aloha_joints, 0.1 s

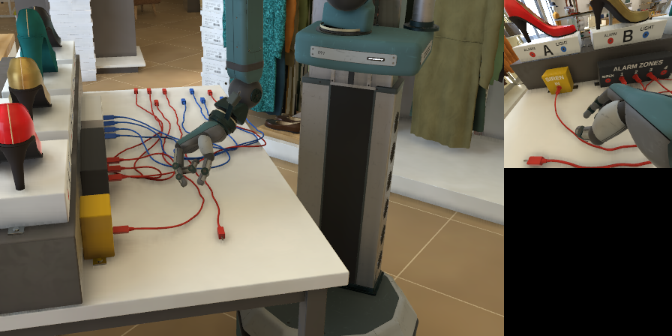R joints 25 57 125 -52 69, 538 -181 72, 67 31 -68, 27 -95 -16, 10, tips 15 29 124, 15 65 125, 6 44 74. Torso joints 699. Base. Camera 1583 372 628, -85 -34 -41, -38 93 2
[0.434, 0.991, 2.185, -0.911, 1.201, 0.10, 0.015, 0.029, 0.124, 0.015, 0.065, 0.125, 0.006, 0.044, 0.074, 0.699, 0.000, 0.000, 0.000]

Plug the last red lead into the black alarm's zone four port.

[0.361, 1.011, 2.158, -0.928, 1.105, 0.10, 0.015, 0.029, 0.124, 0.015, 0.065, 0.125, 0.007, 0.043, 0.074, 0.699, 0.000, 0.000, 0.000]
